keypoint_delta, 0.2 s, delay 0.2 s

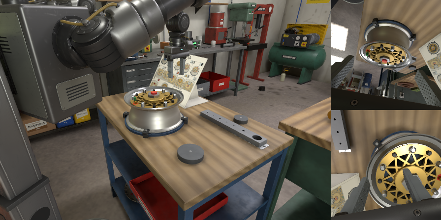R 47 231 859, 0 100 1, -73 0 -69, 60. L -269 171 1072, 44 77 -46, 72 0 69, 110. Base. Camera 477, 0 43 90, 100 1 0

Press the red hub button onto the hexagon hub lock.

R558475488502500498501500499 L500500500 B500500500
